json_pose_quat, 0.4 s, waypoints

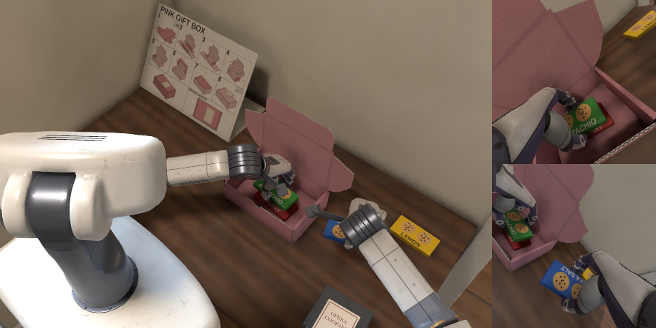R 554 -97 895, 0 0 -100, 93 37 0, 52, tips 15 12 124, 24 80 126, 6 79 125, -10 43 56, -22 42 50. L 567 138 827, 0 0 -100, -100 4 0, 52, tips 15 -12 125, 24 -79 126, 7 -79 126, -10 -42 56, -22 -42 51. Base. Camera -14 -301 1866, 45 42 -79, 67 -74 -1
{"right": {"position": [0.554, -0.097, 0.895], "rotation": [0.001, -0.563, -0.827, -0.002], "gripper": 0.052, "thumb": [0.015, 0.012, 0.124], "index": [0.024, 0.080, 0.126], "middle": [0.006, 0.079, 0.125], "ring": [-0.010, 0.043, 0.056], "little": [-0.022, 0.042, 0.050]}, "left": {"position": [0.567, 0.138, 0.827], "rotation": [0.001, 0.692, -0.722, -0.002], "gripper": 0.052, "thumb": [0.015, -0.012, 0.125], "index": [0.024, -0.079, 0.126], "middle": [0.007, -0.079, 0.126], "ring": [-0.010, -0.042, 0.056], "little": [-0.022, -0.042, 0.051]}, "base": [0.000, 0.000, 0.000]}

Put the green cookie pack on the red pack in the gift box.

{"right": {"gripper": 0.037, "thumb": [0.015, 0.024, 0.123], "index": [0.023, 0.074, 0.125], "middle": [0.006, 0.072, 0.124], "ring": [-0.010, 0.044, 0.055], "little": [-0.021, 0.042, 0.050]}, "left": {"position": [0.567, 0.139, 0.796], "rotation": [0.000, 0.692, -0.722, 0.001], "gripper": 0.037, "thumb": [0.017, -0.024, 0.124], "index": [0.024, -0.074, 0.125], "middle": [0.006, -0.073, 0.124], "ring": [-0.010, -0.043, 0.056], "little": [-0.022, -0.042, 0.050]}}
